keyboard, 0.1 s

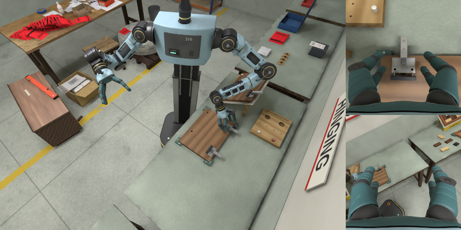R -292 653 592, 49 51 -70, -87 22 -45, 112, tips 19 -66 131, 19 66 131, -19 66 131, -19 -66 131. L 338 1008 637, 47 80 -38, -62 0 -78, 81, tips 19 49 131, 19 -49 131, -19 -48 131, -19 47 131. Base. Camera 1067, -2 81 58, 100 3 0

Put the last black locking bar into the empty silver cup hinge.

L> r1 x21 thumb 0 -6 0 index 0 6 0 middle 0 7 0 ring 0 -6 0
